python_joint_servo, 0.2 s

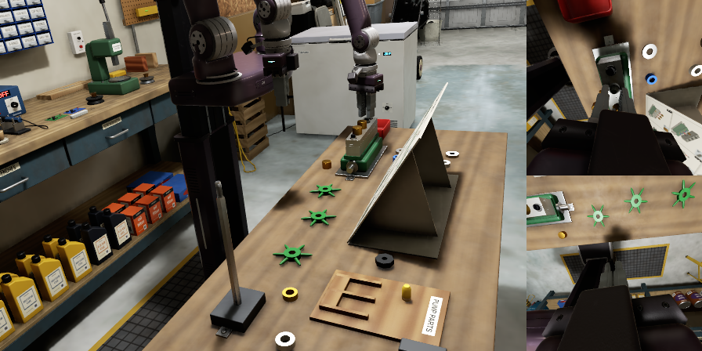R joints 16 -15 39 124 0 32 -20, 279 -250 1078, 0 0 -100, 8 -100 0, 5. L joints -16 27 37 97 0 19 84, 400 94 941, 0 0 -100, 93 -36 0, 21. Torso joints 806. Base. Camera 772 -1285 1385, -44 80 -40, 89 44 -11
right.servo_j([0.271, -0.267, 0.684, 2.167, 0.003, 0.561, -0.350])
right.gripper.move(0.005)
left.servo_j([-0.271, 0.472, 0.643, 1.690, 0.006, 0.337, 1.467])
left.gripper.move(0.021)
torso.move(0.806)
base.move(0.000, 0.000, 0.000)

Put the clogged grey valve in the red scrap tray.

right.gripper.move(0.000)
left.servo_j([-0.272, 0.497, 0.654, 1.676, 0.007, 0.313, 1.468])
